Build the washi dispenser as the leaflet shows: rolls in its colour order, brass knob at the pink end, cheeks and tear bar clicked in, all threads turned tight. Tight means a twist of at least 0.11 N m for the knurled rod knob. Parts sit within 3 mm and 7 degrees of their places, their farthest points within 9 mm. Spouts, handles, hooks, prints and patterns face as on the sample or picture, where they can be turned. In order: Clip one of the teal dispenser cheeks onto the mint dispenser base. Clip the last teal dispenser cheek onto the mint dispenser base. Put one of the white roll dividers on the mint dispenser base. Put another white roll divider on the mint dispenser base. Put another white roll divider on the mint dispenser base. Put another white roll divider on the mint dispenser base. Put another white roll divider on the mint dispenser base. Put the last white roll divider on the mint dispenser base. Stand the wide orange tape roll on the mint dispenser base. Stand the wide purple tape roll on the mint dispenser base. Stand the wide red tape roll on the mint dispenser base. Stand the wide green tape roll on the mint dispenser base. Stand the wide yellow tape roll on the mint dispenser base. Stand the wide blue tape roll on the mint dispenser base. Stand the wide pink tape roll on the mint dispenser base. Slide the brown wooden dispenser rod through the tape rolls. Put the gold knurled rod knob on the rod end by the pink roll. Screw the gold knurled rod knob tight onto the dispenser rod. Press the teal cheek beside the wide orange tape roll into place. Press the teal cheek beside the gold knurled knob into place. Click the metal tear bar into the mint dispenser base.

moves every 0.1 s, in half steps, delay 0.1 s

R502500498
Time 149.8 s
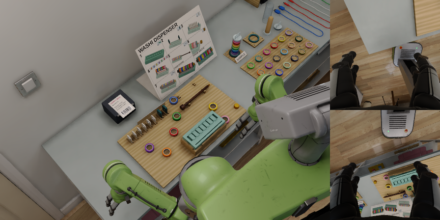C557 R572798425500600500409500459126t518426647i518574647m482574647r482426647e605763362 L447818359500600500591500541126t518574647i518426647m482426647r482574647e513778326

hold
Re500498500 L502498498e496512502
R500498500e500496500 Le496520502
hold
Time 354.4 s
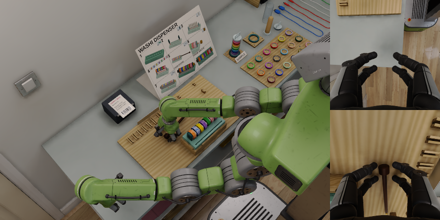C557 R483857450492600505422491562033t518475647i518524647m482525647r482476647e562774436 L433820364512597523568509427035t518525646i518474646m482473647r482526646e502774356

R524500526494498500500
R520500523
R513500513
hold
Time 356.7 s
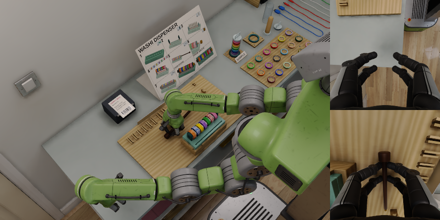C557 R488856455492600501421493561007t518488646i518511646m482510647r482488647e567776439 L433820364512597523568509427035t518525646i518474646m482473647r482526646e502774356

R478436465504504502500
R458446437506508504500
R440464414508512505500
R433476400510514505500
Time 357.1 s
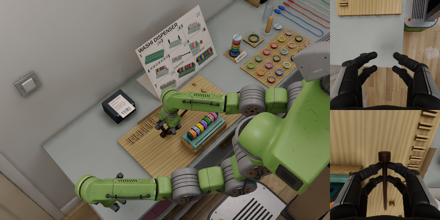C557 R483844448490599504423490564006t518489646i518511646m482510647r482488647e565771435 L433820364512597523568509427035t518525646i518474646m482473647r482526646e502774356

R435476396511514507500
R457478391511512507500
R486480387508510505500
R519486398504506504500e512506447
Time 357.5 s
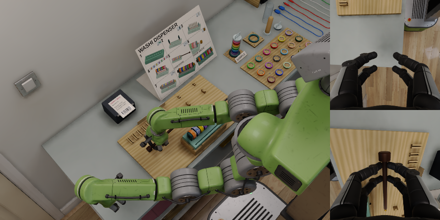C557 R469840427487598512430482570006t518489646i518511646m482510647r482488647e554762423 L433821364512597523568509427035t518525646i518474646m482473647r482526646e502774356

R543490417502502504500
R548498445
R536498466
R519500485
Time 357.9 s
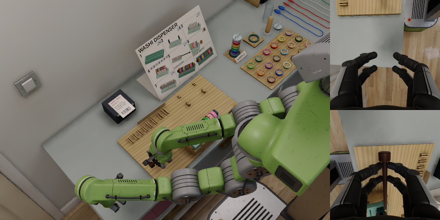C557 R475838409485598515433479571006t518489646i518511646m482510647r482488647e560766415 L433820363512597523568509427035t518525646i518474646m482473647r482526646e502774356

hold
hold
hold
hold
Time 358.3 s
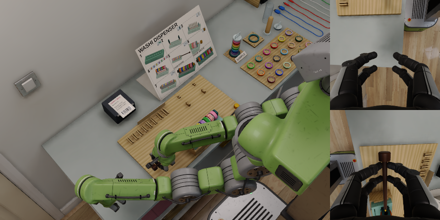C557 R477839407486598515433479571006t518489646i518511646m482510647r482488647e561767414 L433820364512597523568509427035t518525646i518474646m482473647r482526646e502774356

hold
hold
hold
hold
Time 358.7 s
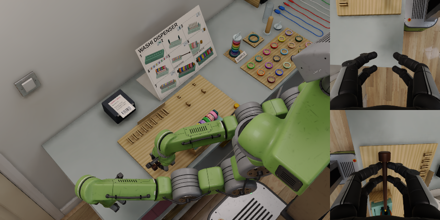C557 R477838407486598515433479571006t518489646i518511646m482510647r482488647e561767414 L433820364512597523568509427035t518525646i518474646m482473647r482526646e502774356

R510498505
R519498511500498500500
R523498516
R523498518
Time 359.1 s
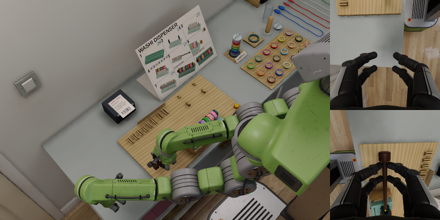C557 R479838408485598515432479570006t518489646i518511646m482510647r482488647e563768415 L433820364512597523568509427035t518525646i518474646m482473647r482526646e502774356

R525498520
R528498524
R532498530
R538500535
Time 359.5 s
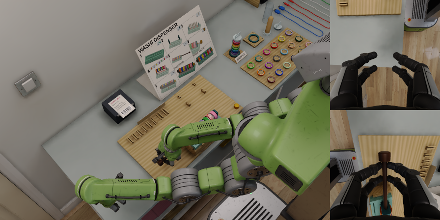C557 R483838413485598515432479570006t518489646i518511646m482510647r482488647e568771417 L433820364512597523568509427035t518525646i518474646m482473647r482526646e502774356

R543500537
R543500537
R541498537
R540500535
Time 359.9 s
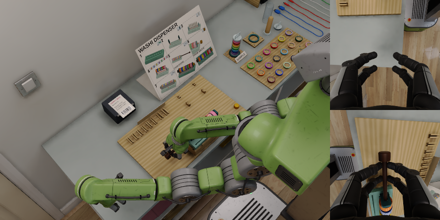C557 R492838420485598515432479570006t518489646i518511646m482510647r482488647e577775421 L433820364512597523568509427035t518525646i518474646m482473647r482526646e502774356

R541500537
R540500535m500480491
R534498532
R530500526
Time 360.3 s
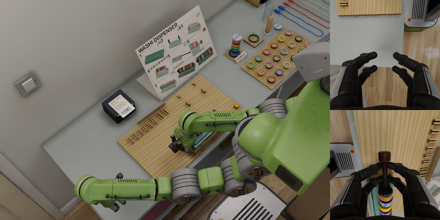C557 R499838428485598515432479570006t518489646i518511646m482511647r482488647e585778424 L433820364512597523568509427035t518525646i518474646m482473647r482526646e502774356

R519500515
hold
hold
hold
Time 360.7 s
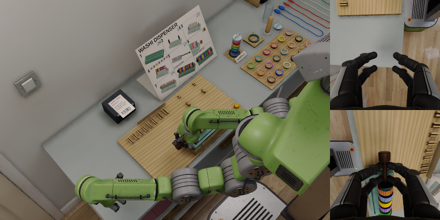C557 R502838431485598515432479570006t518489646i518511646m482511647r482488647e589779425 L433820364512597523568509427035t518525646i518474646m482473647r482526646e502774356

hold
Rt500507497i500490496m500490496r500511496
Rt500499500i500499500m500499500r500501500
Ri500501500m500501500r500499500
Rt500499500i500501500m500501500r500499500
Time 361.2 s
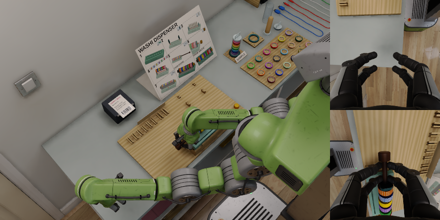C557 R502838430486598515432479570009t518487647i518512647m482512647r482487647e589779425 L433820364512597523568509427035t518525646i518474646m482473647r482526646e502774356

Rt500499499i500502499m500502499r500498499
Rt500498500i500502500m500502500r500498500
Rt500492500i500508500m500509500r500492500
Rt500489500i500512500m500512500r500489500
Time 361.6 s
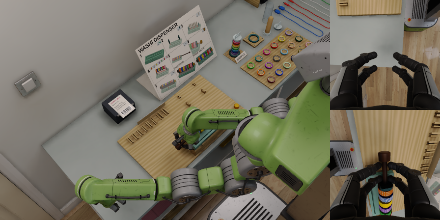C557 R502839430486598515432479570014t518485646i518514647m482514647r482485647e589779425 L433820364512597523568509427035t518525646i518474646m482473647r482526646e502774356

hold
hold
Ri500502500
hold
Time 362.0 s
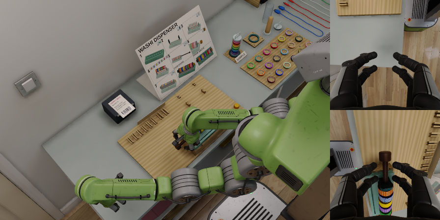C557 R502838430486598515432479570035t518475646i518525646m482525647r482475647e589779425 L433820364512597523568509427035t518525646i518474646m482473647r482526646e502774356

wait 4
R496498494
R483498481
R470496468
R463496460
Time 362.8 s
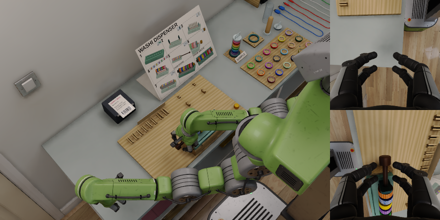C557 R500838428486598515432479570035t518475646i518525646m482526647r482475647e587778425 L433820364512597523568509427035t518525646i518474646m482473647r482526646e502774356

R465498460
R470498468
R480496477
R493496490
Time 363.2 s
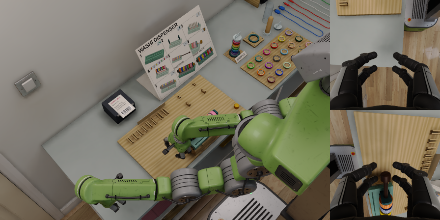C557 R492838421486598515432479570035t518475646i518525646m482526647r482475647e579775422 L433820363512597523568509427035t518525646i518474646m482473647r482526646e502774356

R502498498
hold
hold
Rt500505500i500495500m500494500r500505500
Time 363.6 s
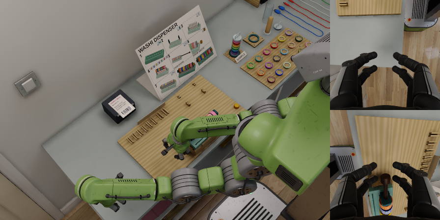C557 R491838420486598515432479570035t518475646i518525646m482526647r482475647e577775421 L433820364512597523568509427035t518525646i518474646m482473647r482526646e502774356

Rt500509500
Rt500504500i500495500m500494500r500505500
Rt500504500i500495500m500494500r500506500
Ri500495500
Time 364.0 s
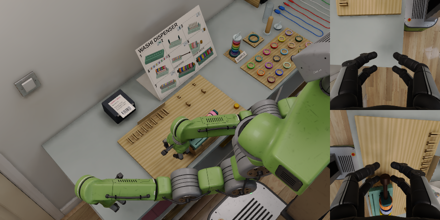C557 R491838420486598515432479570023t518481646i518520646m482520647r482479647e577775421 L433820364512597523568509427035t518525646i518474646m482473647r482526646e502774356

Rt500503499i500496499m500495498r500505498
Rt500506498i500491496m500488495r500512495
Rt500510496i500485493m500481492r500519492
Rt500510496i500486494m500480492r500520492
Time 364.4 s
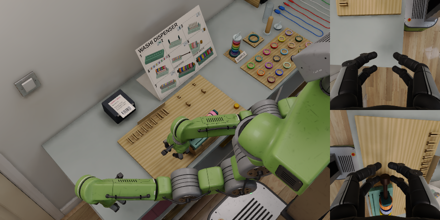C557 R491838420486598515432479570009t518487645i518512644m482518647r482481646e577775421 L433820364512597523568509427035t518525646i518474646m482473647r482526646e502774356

Rt500506497i500492496r500519492
R508498505t500492504i500511506m500498500r500503500
R519498515
R530498524m500497500r500504500
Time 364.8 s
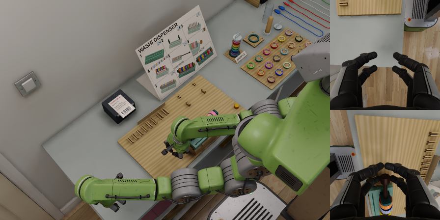C557 R492838421486598515432479570006t518488645i518510644m482519647r482481647e578775421 L433820364512597523568509427035t518525646i518474646m482473647r482526646e502774356

R534498530m500495499
R534500532r500506499
R534500530m500494499r500506499
R530500526m500493499r500507499
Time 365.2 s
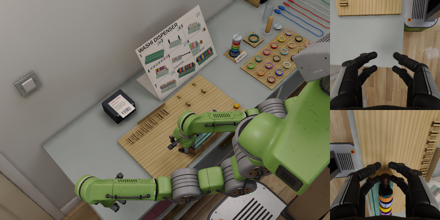C557 R498838427485598515432479570016t518484647i518516647m482519648r482481648e584777424 L433820364512597523568509427035t518525646i518474646m482473647r482526646e502774356

R521500519m500492498r500507498
R513500511r500507498
R508500505m500491497r500508498
Rr500508497
